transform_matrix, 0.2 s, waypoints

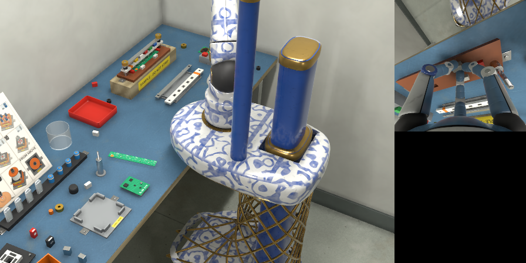R 198 -225 33, 0 -3 -100, 82 57 -1, 9, tips 0 -13 146, 6 8 145, -12 7 146. Base. Camera -530 1265 1275, 37 -67 -64, -87 -48 0
matrix: -0.574 0.819 0.002 0.198 0.819 0.573 -0.025 -0.225 -0.021 -0.013 -1.000 0.033; gripper: 0.009; thumb: 0.000 -0.013 0.146; index: 0.006 0.008 0.145; middle: -0.012 0.007 0.146
base: 0.000 0.000 0.000

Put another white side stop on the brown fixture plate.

matrix: -0.573 0.820 -0.003 0.198 0.819 0.573 -0.019 -0.225 -0.014 -0.013 -1.000 0.030; gripper: 0.000; thumb: 0.000 -0.005 0.142; index: 0.003 0.004 0.143; middle: -0.004 -0.001 0.141
base: 0.000 0.000 -0.001
